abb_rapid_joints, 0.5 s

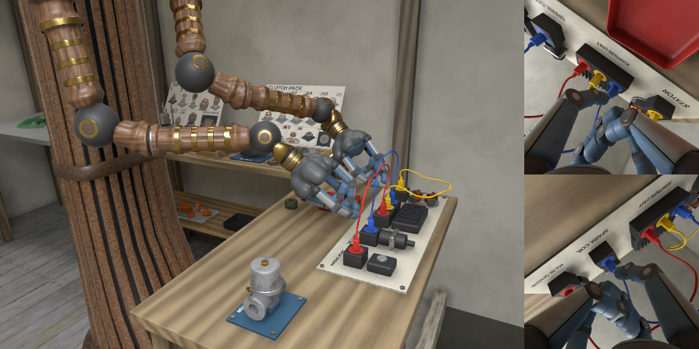R joints 19 5 -51 86 -12 -41 22, 721 42 894, 73 23 -64, 62 18 77, 0, tips 0 33 116, 20 0 179, 0 -8 151, -20 0 179. L joints -57 42 117 92 14 -66 -92, 720 261 895, 73 -22 -65, -62 20 -76, 0, tips 0 -32 117, 20 0 179, 0 9 151, -20 0 179. Torso joints 592. Base. Camera 1027 -839 1323, -51 79 -34, 85 53 -5
T_ROB_R: MoveAbsJ [19.3,5.5,-50.5,85.5,-11.5,-40.7,21.7], vmax, fine, tool0;
T_ROB_R: g_MoveTo 0.0;
T_ROB_R: Set_thumb [0.0,32.8,116.3];
T_ROB_R: Set_index [19.8,-0.1,178.7];
T_ROB_R: Set_middle [0.4,-8.0,151.0];
T_ROB_R: Set_ring [-19.8,-0.1,179.0];
T_ROB_L: MoveAbsJ [-57.1,42.5,117.2,92.3,13.9,-65.9,-92.1], vmax, fine, tool0;
T_ROB_L: g_MoveTo 0.0;
T_ROB_L: Set_thumb [0.0,-31.8,116.5];
T_ROB_L: Set_index [20.0,0.5,178.5];
T_ROB_L: Set_middle [0.0,8.6,151.1];
T_ROB_L: Set_ring [-20.1,-0.1,179.0];
Set_torso [591.6];
Set_base [0.0,0.0,0.0];

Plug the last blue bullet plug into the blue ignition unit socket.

T_ROB_R: MoveAbsJ [23.7,-9.9,-45.8,103.2,-10.7,-46.1,5.7], vmax, fine, tool0;
T_ROB_R: Set_thumb [0.0,33.9,121.4];
T_ROB_R: Set_index [19.7,-0.1,178.7];
T_ROB_R: Set_middle [-0.4,-20.3,139.7];
T_ROB_R: Set_ring [-20.2,-0.4,179.2];
T_ROB_L: MoveAbsJ [-64.5,43.9,125.6,108.1,15.8,-77.1,-91.9], vmax, fine, tool0;
T_ROB_L: Set_thumb [0.0,-33.9,120.7];
T_ROB_L: Set_index [20.5,0.5,178.1];
T_ROB_L: Set_middle [0.0,21.3,138.6];
T_ROB_L: Set_ring [-20.0,-0.1,179.0];
